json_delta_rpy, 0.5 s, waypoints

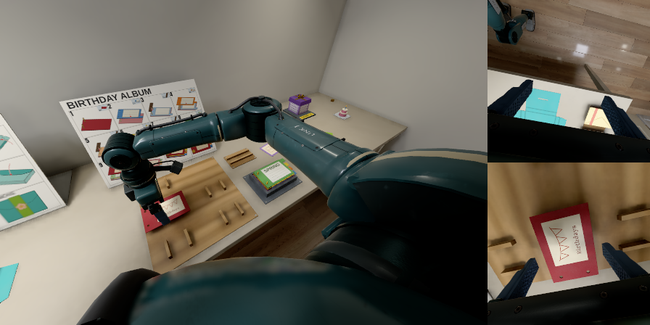R 447 24 46, 0 -1 -100, -100 0 0, 103. L 164 571 236, 0 0 -100, 0 100 0, 110. Base. Head -33 44. Camera 98 -44 471, 61 -39 -70, -54 -84 0

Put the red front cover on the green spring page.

{"right": {"position": {"x": 0.0, "y": 0.5, "z": -19.8}, "rotation": {"roll": 0.1, "pitch": 0.3, "yaw": 0.3}}, "left": {"position": {"x": 0.1, "y": 0.0, "z": 0.0}}, "base": {"forward": 0.0, "left": -0.1, "turn_left": 0.0}}
